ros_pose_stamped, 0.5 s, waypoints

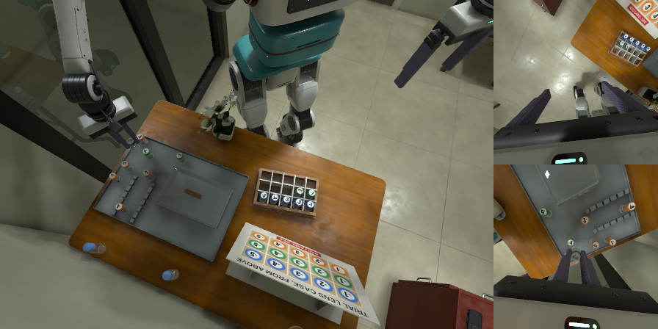R 178 -617 128, 0 0 -100, 21 -98 0, 22. L 419 133 379, 0 0 -100, 0 -100 0, 128. Base. Camera 652 -419 852, -34 15 -93, 38 93 1
right_pose: {position: {x: 0.1778, y: -0.6167, z: 0.1278}, orientation: {x: 0.995, y: 0.103, z: 0.002, w: 0.000}}
right_gripper: {position: 0.0216}
left_pose: {position: {x: 0.4194, y: 0.1332, z: 0.3793}, orientation: {x: -1.000, y: 0.000, z: 0.000, w: 0.000}}
left_gripper: {position: 0.1280}
base: {forward: 0.0000, left: 0.0000, turn_left: 0.000}

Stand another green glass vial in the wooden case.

right_pose: {position: {x: 0.2899, y: -0.4675, z: 0.1436}, orientation: {x: 0.995, y: 0.104, z: 0.001, w: -0.003}}
right_gripper: {position: 0.0096}
left_pose: {position: {x: 0.4197, y: 0.1332, z: 0.3794}, orientation: {x: -1.000, y: -0.001, z: 0.000, w: 0.000}}
base: {forward: 0.0001, left: -0.0002, turn_left: 0.000}
